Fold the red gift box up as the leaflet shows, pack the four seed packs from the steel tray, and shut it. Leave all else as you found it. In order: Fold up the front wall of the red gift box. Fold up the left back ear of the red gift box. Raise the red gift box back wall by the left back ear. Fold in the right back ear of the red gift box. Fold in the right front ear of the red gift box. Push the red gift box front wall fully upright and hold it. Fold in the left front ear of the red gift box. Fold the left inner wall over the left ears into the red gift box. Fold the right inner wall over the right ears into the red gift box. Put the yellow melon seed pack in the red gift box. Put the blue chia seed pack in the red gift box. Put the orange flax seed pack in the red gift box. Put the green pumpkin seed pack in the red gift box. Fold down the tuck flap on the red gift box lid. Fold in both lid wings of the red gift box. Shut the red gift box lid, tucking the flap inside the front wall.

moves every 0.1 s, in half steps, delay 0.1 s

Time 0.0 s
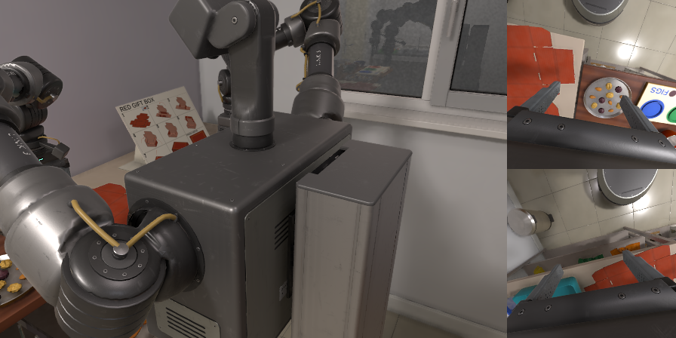C523 R487607525500600500446500416110e545512520 L380607450500600500446500416110e394528390

hold
R500494500 L500494500
R500482500e500482500 L500482500e500482500
R500466500e499466502 L500466500e498466499
R501452498e500452500 L501450498e500452500
R501444498e504450495 L501444498e504448499
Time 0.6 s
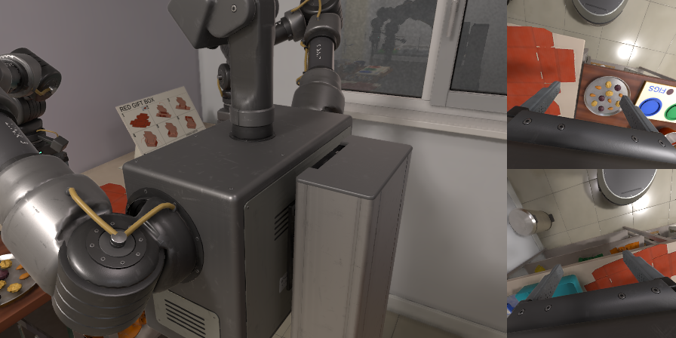C523 R487602525500600500446500416110e545508520 L380602451500600500446500416110e394524390

R501446498e501452496 L500448500e504452499
R501454498e501456498 L500454500e500458500
R500460500e500458500 L500458500e498460499
R499458502e500458500 L500458500e500456500
R500458500e499458502 L500460500e500458500
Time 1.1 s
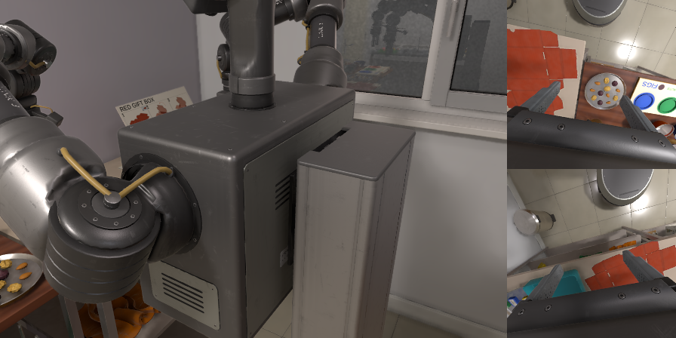C523 R487589525500600500446500416110e545496519 L380589450500600500446500416110e394512390

R501466498e496462505 L501466498e496462501
R501480498e496474505 L501480498e496474501
hold
hold
hold
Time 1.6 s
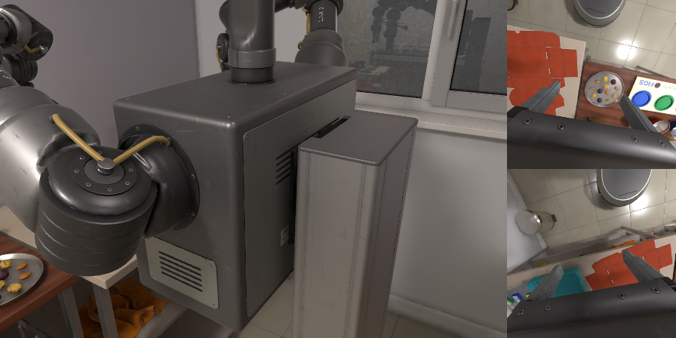C523 R487584524500600500446500416110e545489520 L380584450500600500446500416110e394505390

L500498500
hold
B500500497
B500500492
B500500483
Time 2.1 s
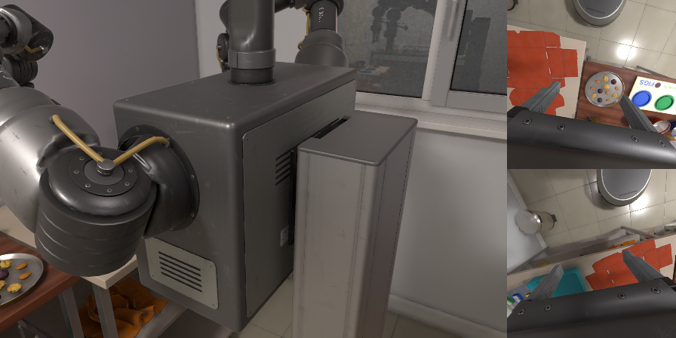C523 R488583525500600500445500416110e545489520 L380584451500600500446500416110e394505390

B500500474
R504500501 L503498503 B500500466
B500500459
B500500452
B500500444
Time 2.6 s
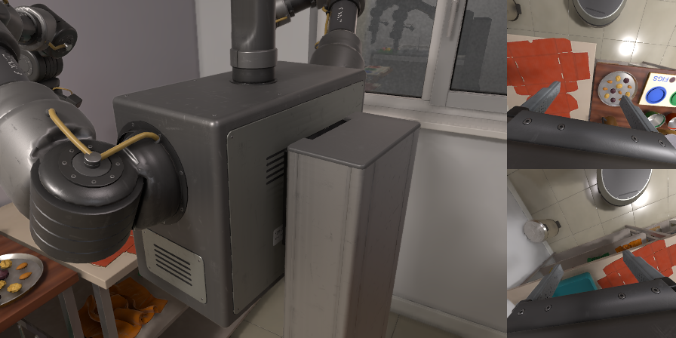C523 R507584526500600500435500424110e563489514 L390583468500600500435500424110e396505406

R502500501 B500500438
B500500434
L504498501 B500500429
B500500424
B500500421
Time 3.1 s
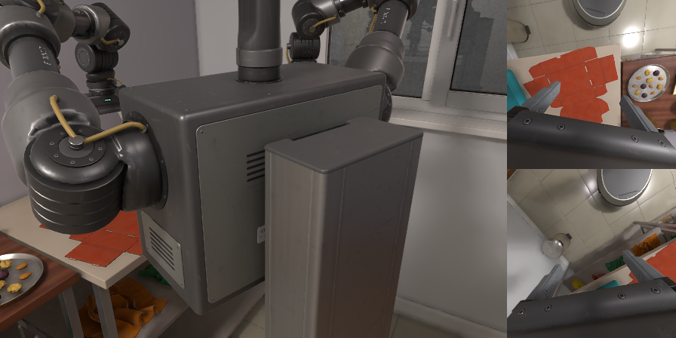C523 R539584524500600500420500440110e588489502 L412583492500600500420500440110e403505427

B500500418
R501498496 B500500415
B500500413
B500500412
B500500413
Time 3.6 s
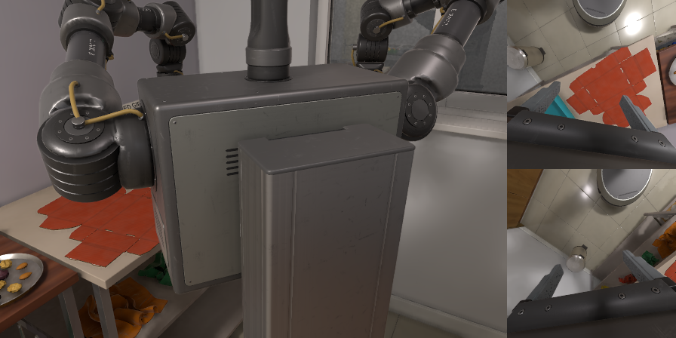C523 R580584509500600500406500467110e620489473 L450583517500600500406500467110e421505457

B500500416
L498500499 B500500415
B500500418
B500500423
B500500426
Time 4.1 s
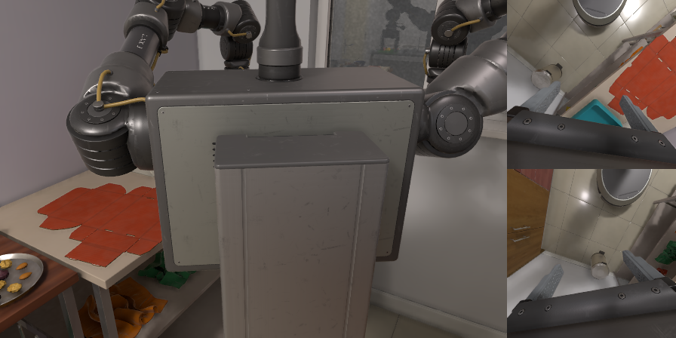C523 R615584482500600500400500497110e643489435 L493583529500600500400500497110e449505481

B500500431
R498500501 B500500436
B500500442
B500500450
L496500501 B500500457
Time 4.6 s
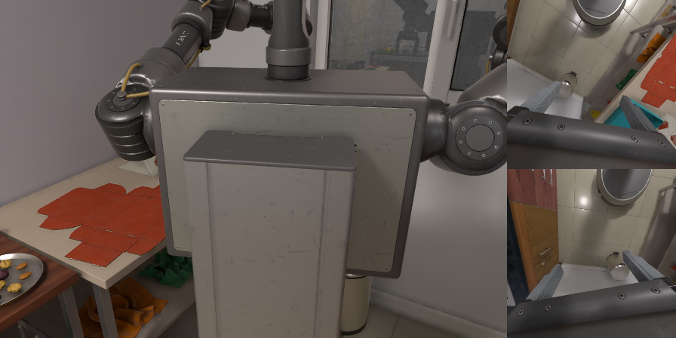C523 R636584455500600500402500520110e652489402 L528583528500600500402500520110e475505493

R498498501 L496500501 B500500464
B500500472
B500500480
R498500501 L498500501 B500500487
R497500503 L496500501 B501500495
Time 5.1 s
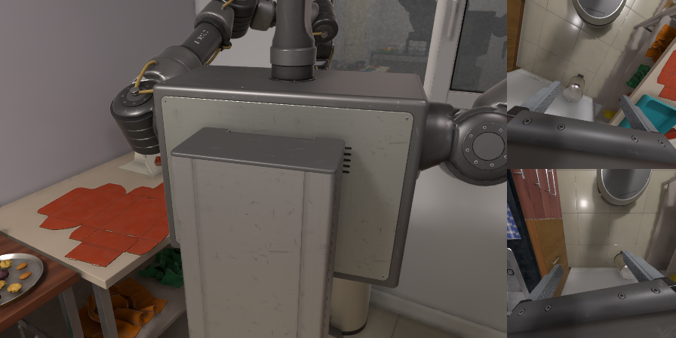C523 R643584440500600500405500531110e653489384 L544583526500600500405500531110e489505497

B506500500
B514500501
B524500501
B533500500
B541500500
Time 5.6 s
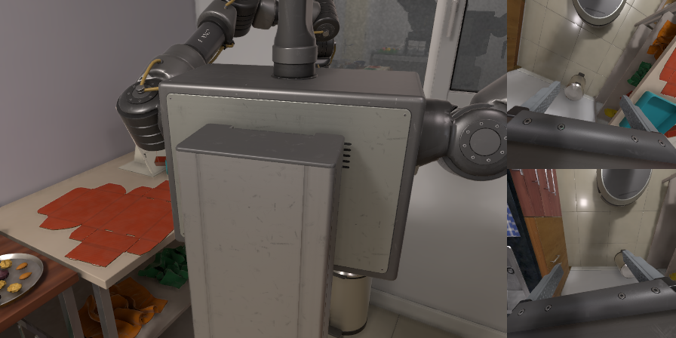C523 R644583446500600500405500531110e655489389 L545583531500600501405500531110e490505502

B548500500
B555500500
B561500500
B566500500
B569500500
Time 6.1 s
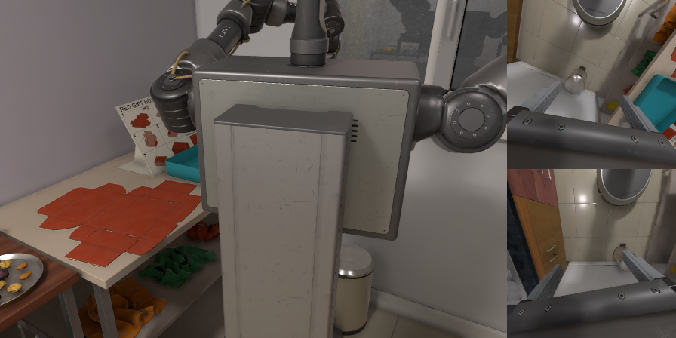C523 R653583473500600500405500531110e663489413 L554583558500600500405500531110e498505526

B571500500
B573500500
B571500500
B570500500
B568500500
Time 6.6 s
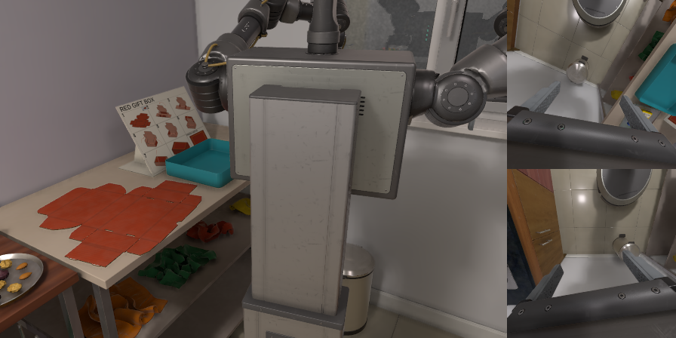C523 R665584509500600500405500531110e674489449 L566584594500600500405500531110e510505562

B564500500
B559500500
B554500500
B546500500
B538500500
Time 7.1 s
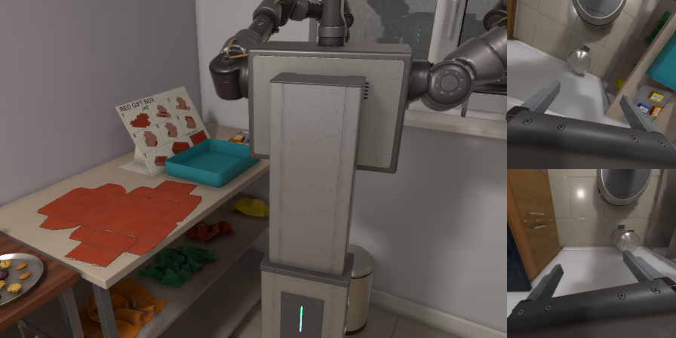C523 R676584541500600499405500531110e686489484 L577584627500600500405500531110e522505597

B530500500
B521500500
B512500500
B504500502
B500500506
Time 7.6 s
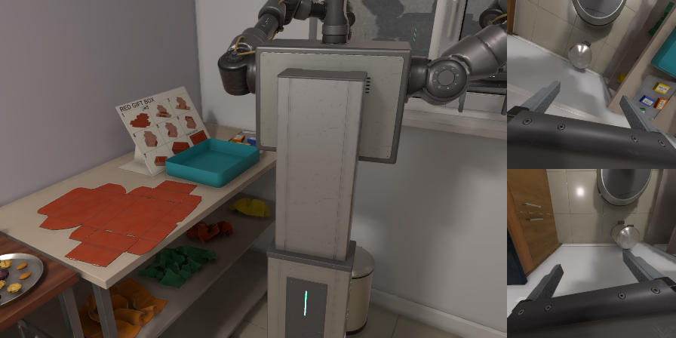C523 R679584551500600499405500531110e689489493 L580584636500600500405500531110e525505606

B499500512
B500500519
B500500526
R498500506 L498502506 B500500532
B500500538
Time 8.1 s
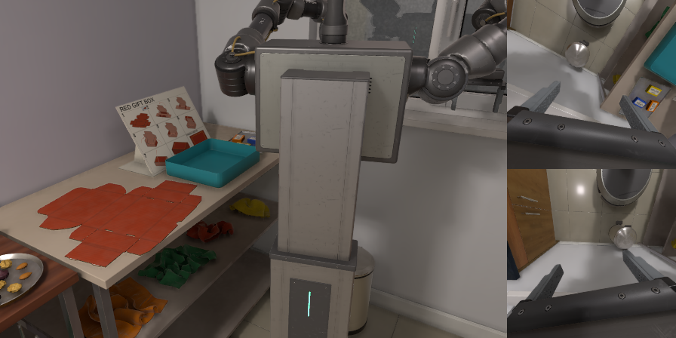C523 R674584560500600500403500524110e688489504 L569584637500600500403500524110e516505604

L496498499 B500500545
B500500551
L496500499 B500500556
R497500503 B500500560
B500500566
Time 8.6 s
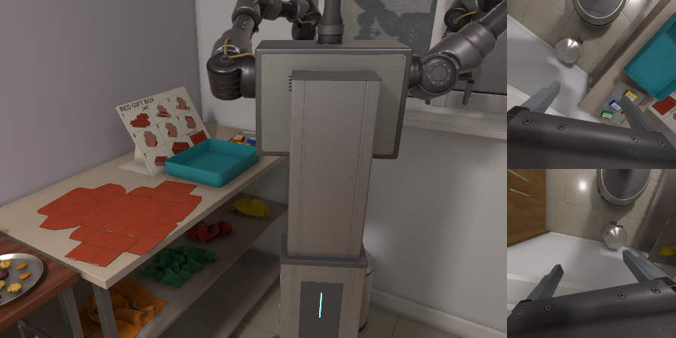C523 R661584580500600500400500508110e685489524 L544583639500600500400500507110e500505599

B500500570
B500500573
B500500577
B500500581
L496500499 B500500583
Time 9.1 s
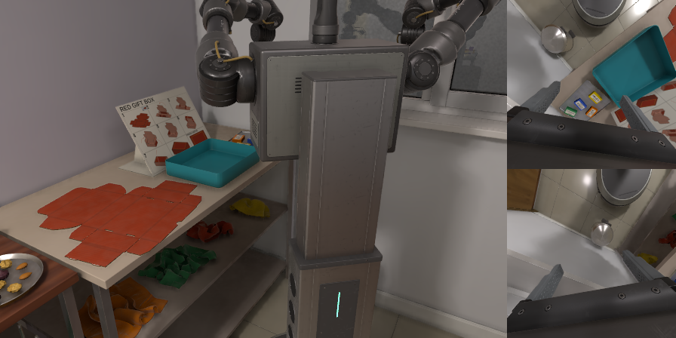C523 R633584607500600500402500481110e672488559 L505583633500600500402500481110e474505583

B500500586
R498498499 B500500588
B500500589
L501498498 B500500589
B500500588
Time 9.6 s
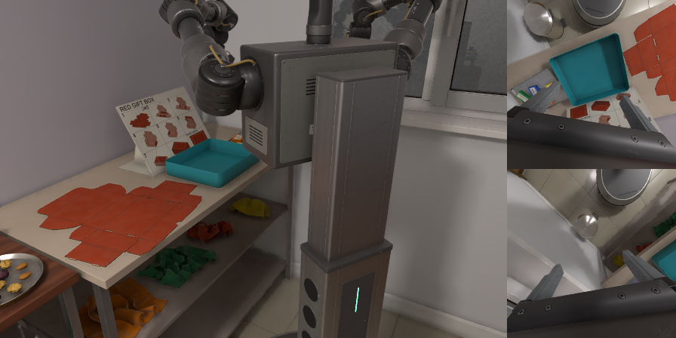C523 R593584628500600500412500452110e645488594 L463584613500600500413500451110e449505556

B500500589
B500500587
B500500585
B500500583
B500500581
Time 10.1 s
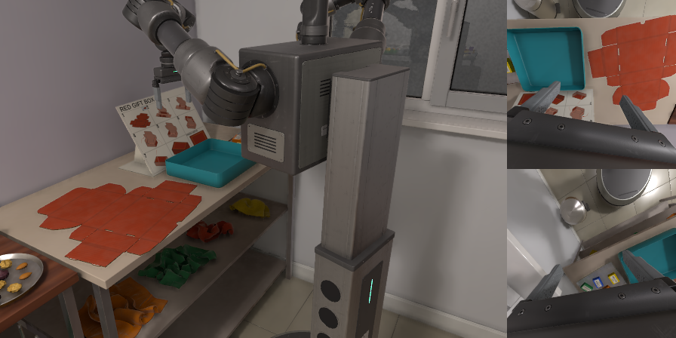C523 R548584636500600500432500427110e608488620 L429584581500600500432500427110e433505523

B500500577
B500500573
B500500570
B500500565
R502500499 B500500560
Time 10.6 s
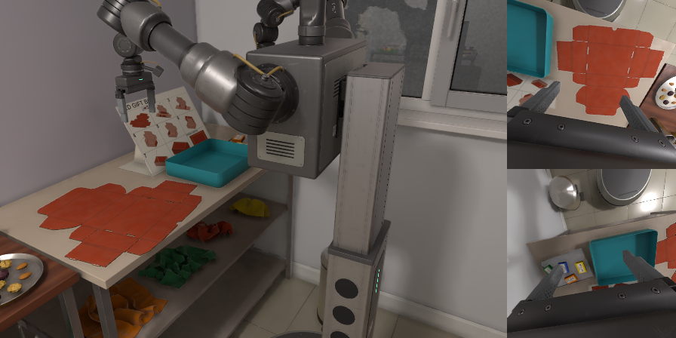C523 R509583631500600500454500411110e570488632 L409583546500600500454500411110e429505490

L502500501 B500500555
B500500550
B500500544
R502500501 B500500537
L501498502 B500500531
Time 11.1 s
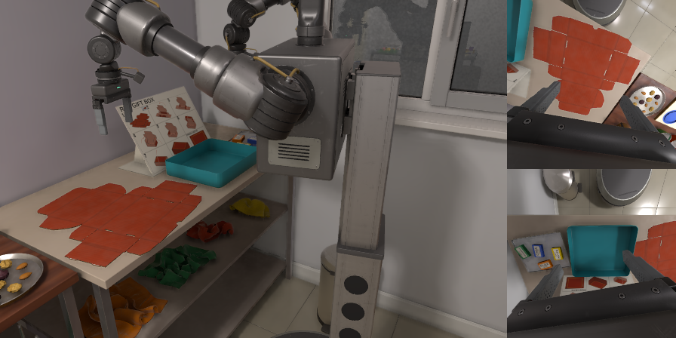C523 R482584621500600500472500404110e539488633 L401584519500600500473500404110e432505465

L501498502 B500500525
R501500502 B500500518
B500500511
R502500501 L501500502 B500500505
hold
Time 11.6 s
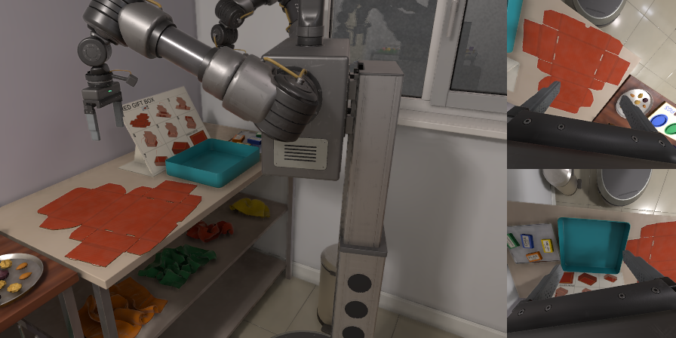C523 R475584617500600500478500402110e531489633 L400583510500600500478500402110e434505459

R502500501
hold
hold
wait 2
R501500504
R503498511499498504500
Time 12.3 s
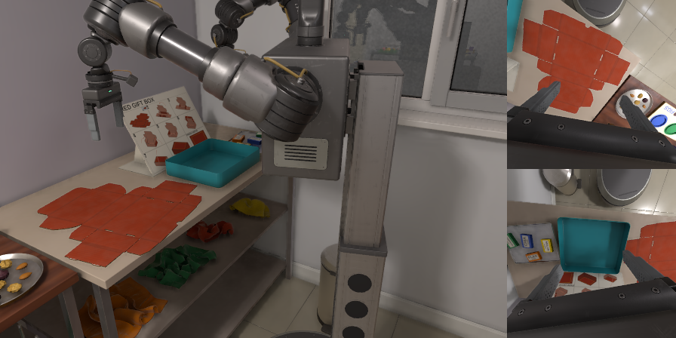C523 R475584617500600500478500402110e531489633 L400583510500600500478500402110e434505459

R505498518496498505500
R508500523496496507500e534512513
R510502530495494509500e540514513
R511502536495492511500e549522518
R512506539492492512500e554532523
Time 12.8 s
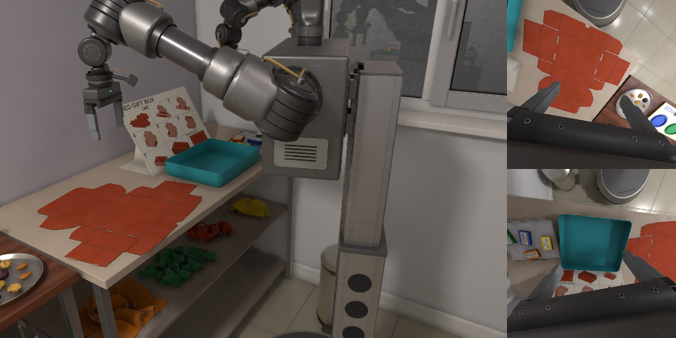C523 R477584622495600497481496402110e538491636 L400583511500600500478500402110e434505459

R514512541492488514500e558540524
R516518542491486516500e561550527
R514526539491482518500e561560527
R511534534492480521500
R507542527492476521500
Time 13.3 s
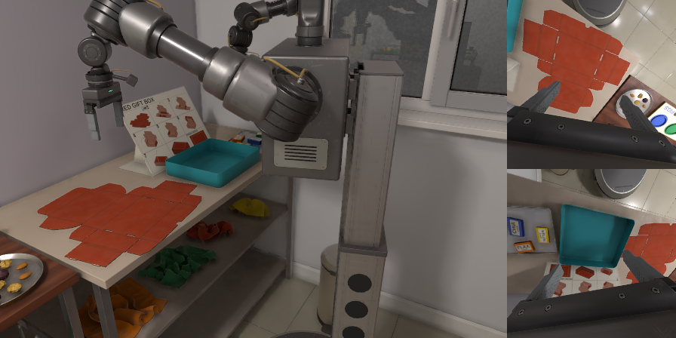C523 R480587633483598488493487401110e553503642 L400583511500600500478500402110e434505459

R499550518492472523500e542588528
R492558508492468523500e530596527
R480566497493462525500e516604525
R469570483495458528500e501610521
R457570469496454528500e485606519
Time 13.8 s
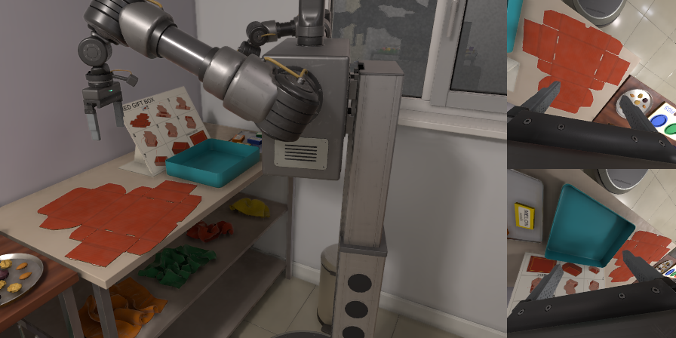C523 R478603636467590472527481406110e562532650 L400583511500600500478500402110e434505459

R444568454498450529500e462604517
R435564443502446530500e451596513
R427556434506442531500e434588507
R421550426508440531500e418572503
R416540419512438532500e409556498
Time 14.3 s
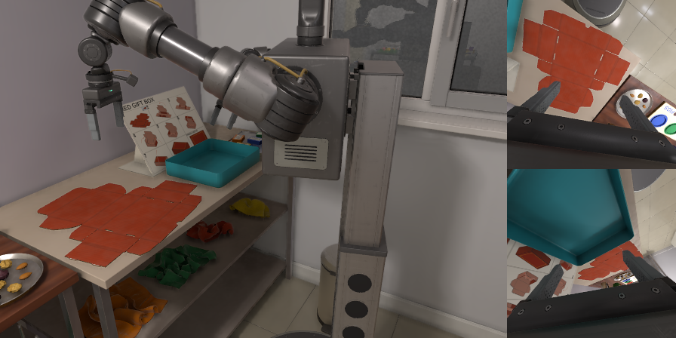C523 R465618625462582456567492426110e552552653 L400583511500600500478500402110e434505459

R416530419514436533500e403546492
R419522418518434534500e395532488
R423516419520436532500e397514484
R427506426525438532500e398498480
R433500434527440530500e401488477
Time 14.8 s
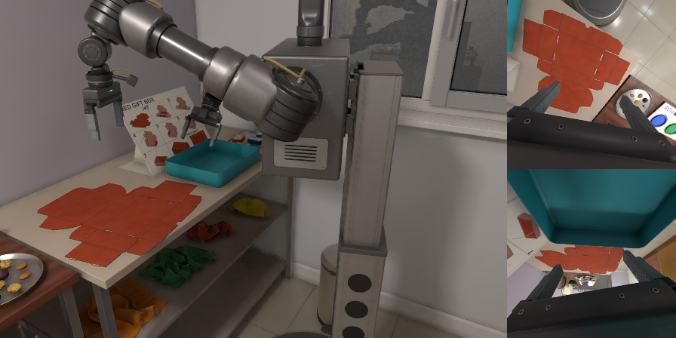C523 R443626604468578446594522476110e527563650 L400583511500600500478500402110e434505459

R437496441527442530500e407480475
R443494449528446526500e416472473
R449488459527450524500e423460473
R453486468527454522500e427456472
R459486476526458520500e441460472
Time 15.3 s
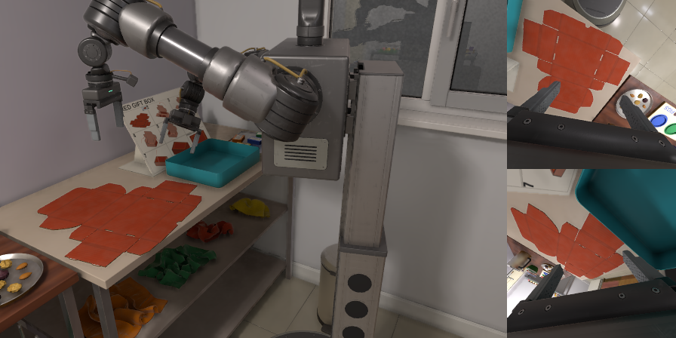C523 R428625589475583450584544531110e503557644 L400584511500600500478500402110e434505459

R465486482524464517500e451466474
R472486488521468514500e461468477
R477488494518474511500e465468482
R480488497514480510500e477474485
R486490498511488507500e484478489
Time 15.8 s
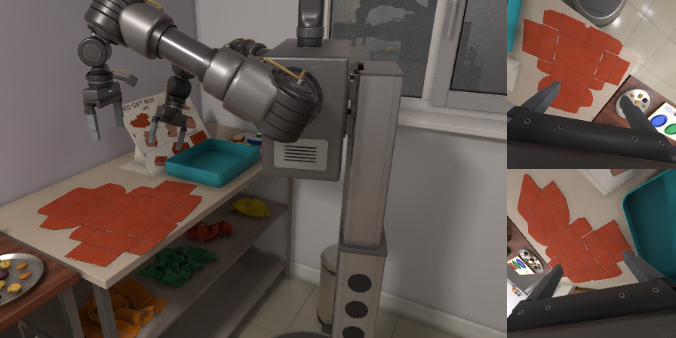C523 R419622585477589460562545564110e491547637 L400583511500600500478500402110e434505459

R494496498505494504500e493490496
hold
hold
R500498500500500500500
hold
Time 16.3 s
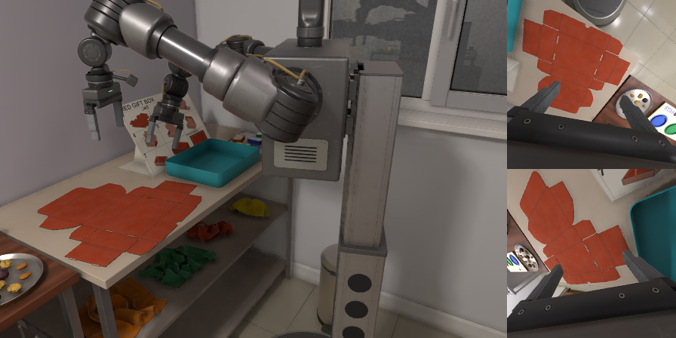C523 R417621585476590462557544569110e489545636 L400583511500600500478500402110e434505459

R500500500502498499460 L501504496500506500460
R498506501515496492460 L505524481500538500460
R496512501527494487460 L508548463500574500460
R492516498534494482460 L509560453500592500460
R493516496536494481460 L510564449501596498460e485504455
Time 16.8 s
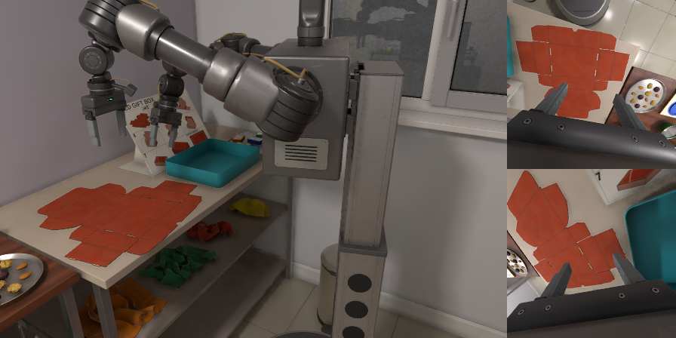C523 R417622586483595473557532576070e483542632 L401590506500600500447499415077e432506454

R494516498536494481460 L513562454501598498460
R498516501534492482460e434474422 L515560454500598500460
R491516504526484488466e448476432 L514560456500598500460
R482516505518476497500e466484451 L512560456500598500500e487520463
R482524505510474501500 L513560454500596500500e483530462
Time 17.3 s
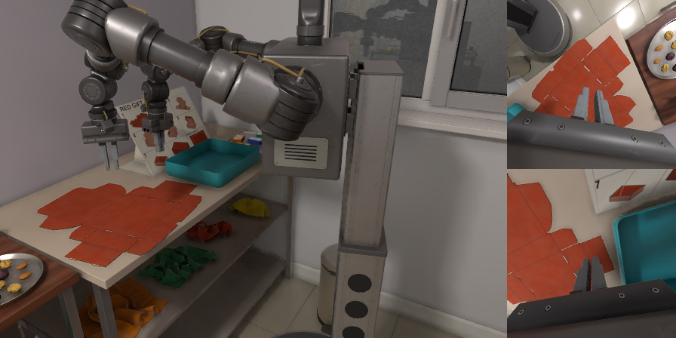C523 R414627585498600499551502586000e467536614 L404606494500600500401500486005e429507444

R484534504505478504500 L513560454500596500500e481540455
R489544503501486502500 L510558455500596500500e481542457
R493550502499490502500e493540494 L512558456500598500500e483544458
R494552500499492502500 L512554456500596500500e485546456
R493554496501494502500 L512558456500596500500e488544461
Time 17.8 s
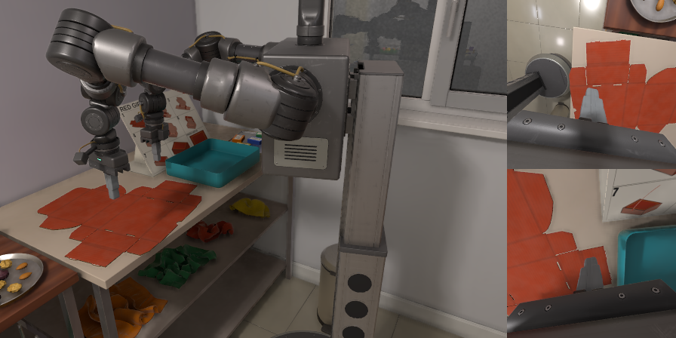C523 R411637586496600502537500593000e464540609 L407621482500600500425500566000e424517434

R491544493502496501500 L510560455500596500500e489548458
R490534491 L511562453500598500500e490550460
R490528491 L513564454500598500500e492556461
R491524489 L511564459500594500500e494556461
R491524489 L509564475500578500500e494562476
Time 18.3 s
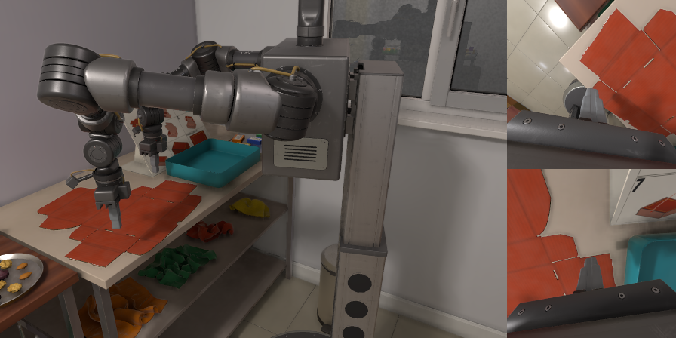C523 R409647584496600502535499594000e461548606 L410637471500600500502500600000e422530423

R491522489 L505562495502556501500e495558495
R491524489 L503562518502530501500e495564511
R489522489 L502556530
R492516492 L500536523
R499510496 L499516510499500502500
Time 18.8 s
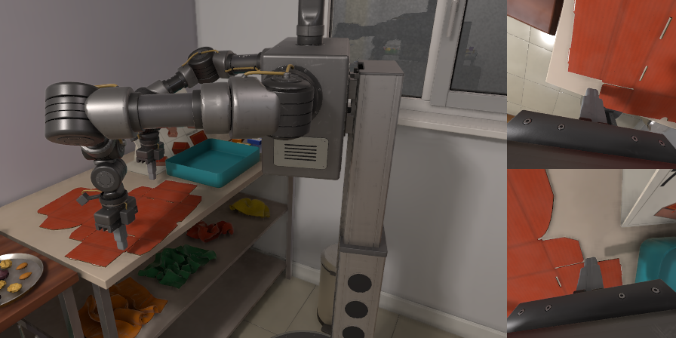C523 R406653581496600502535499594000e458554600 L411653473500600500535500594000e420547424

hold
R502498501
hold
L500500500
R500504500 L500504500
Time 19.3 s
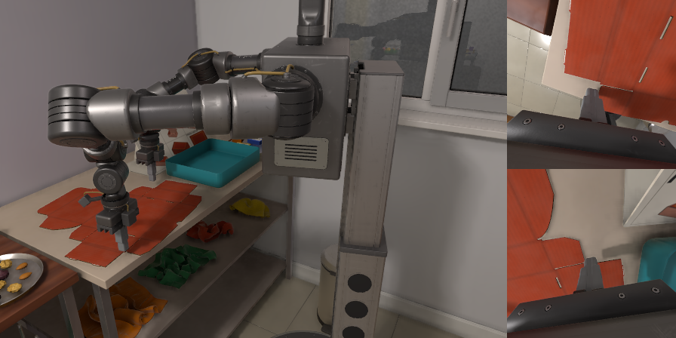C523 R406653581496600502535499594000e458554600 L411654473499600500535500594000e420547424

R501518498 L499518502
R501534496 L499534504
R502534499 L499534502
R501524498 L500524500
R501510488499498502500 L502510499
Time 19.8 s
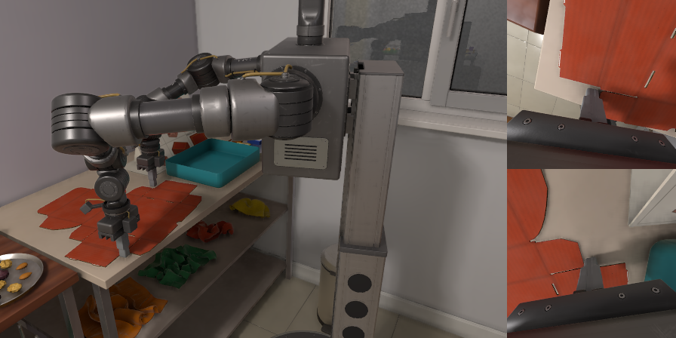C523 R406659581496600502535499594000e458557598 L411659473500600500535500594000e420551426

R506504477 L508506494500498500500
R508504465500496500500 L518506480501496498500
R506504454 L526506466501496498500
R508504442498494499500 L532506453499496498500
R508504440498492499500 L531506448499494498500
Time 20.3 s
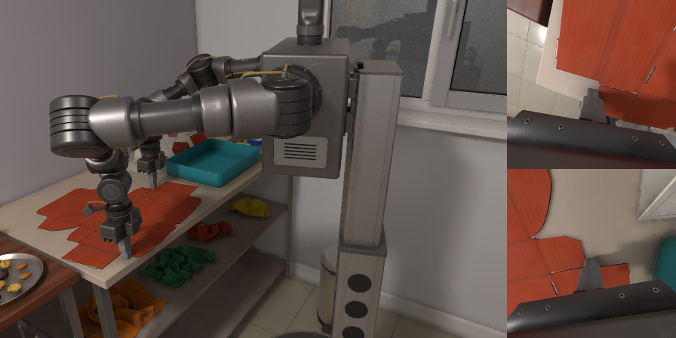C523 R407660575495600503533499594000e457558596 L415660469499600500533500594000e421552420

R507504446 L524506459
R502504461496496499500 L516504471500496500500
R501500480 L512502480
R499494496 L509496484
R499476502 L505478489
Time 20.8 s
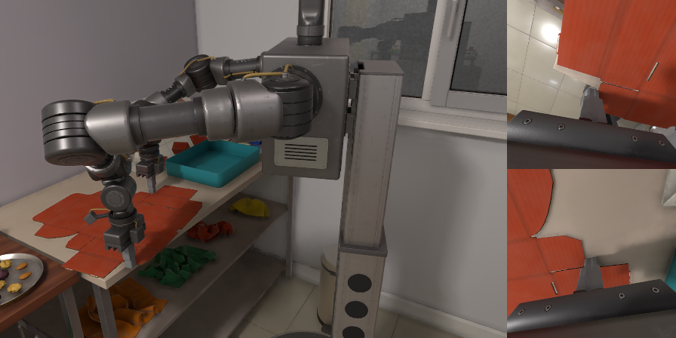C523 R408660568495600503530499596000e456558593 L418660462499600500530500595000e422552414

R500458500496506499540 L504460501500500500540
R498462468489536495540 L519462522501502504540
R495476434478566490540 L537480537503502511540
R494486415473582486540 L546492546505500514540
R492486415473586486540 L546494546505500514531
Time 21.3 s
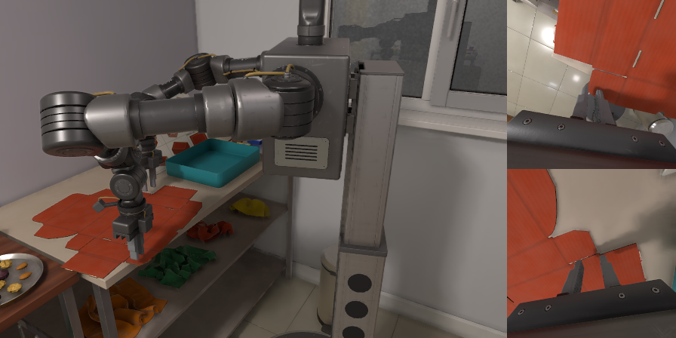C523 R407652560499600493557506582038e456557593 L424653466494600502531500595021e422548414

R495492412473588484540 L547494548505500514500
R495498414473586486531 L549496549505502514500e496506567
R494508415473586486500 L549502549505502514500e496508576
R494514415473588486500 L549506549504502516500
R495518414473588486500 L547508548506500516500
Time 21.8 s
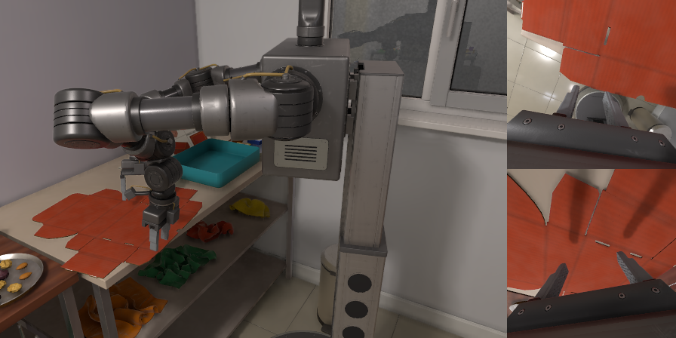C523 R406652538497595470598508515090e456567590 L436652478482598506531500595045e420550429

R493520419474582489500e519560499 L547510546506500514500
R495522449481552493500 L548512544505500514500
R499522481 L545512541503502513500
R501520498 L528506528502502509500
R499518502500500500500 L511502513
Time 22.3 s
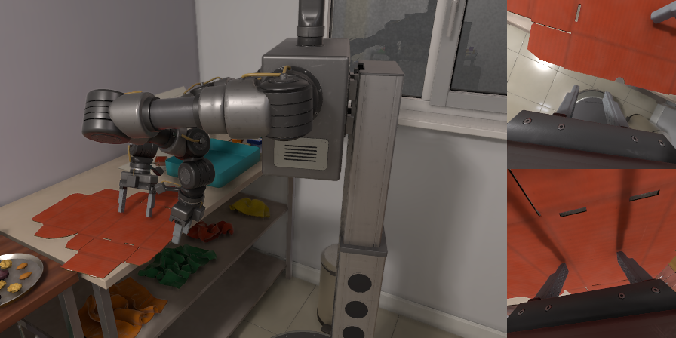C523 R405657525487590460595500468090e460579589 L447655490470595510532500595045e423556454

R500516500
R501520498
R501524498
R500530500
R499530498 L496502499
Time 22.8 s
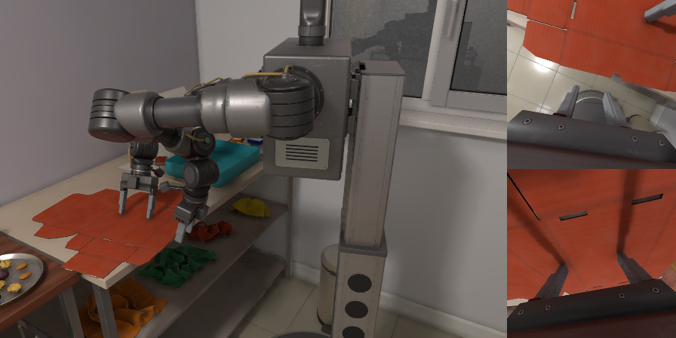C523 R405658525486590459595500469090e460580589 L449655491469595510532500595045e424557458

hold
hold
hold
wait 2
L492502500
R501530498 L489504501
